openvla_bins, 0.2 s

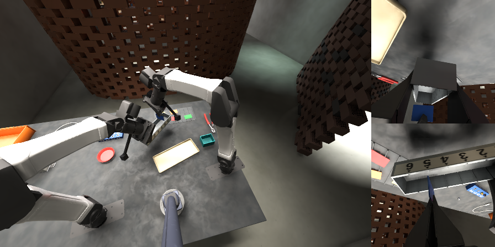R -141 -44 666, -40 42 81, -48 66 -58, 0. L -206 79 641, 28 17 94, -85 -40 33, 56. Camera 641, 0 -64 -77

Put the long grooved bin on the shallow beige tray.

125 128 130 130 128 131 0 128 128 128 128 128 128 155
